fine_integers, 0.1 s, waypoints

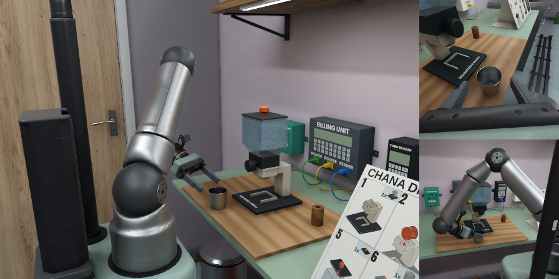R 323 286 88, 43 -75 -50, -86 -50 0, 83. Camera -105 -712 505, 39 89 -24, 91 -41 -3
32289,28595,8761,20462,-11765,11765,8277

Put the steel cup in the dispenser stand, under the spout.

33029,27976,7278,20463,-11778,11759,8277
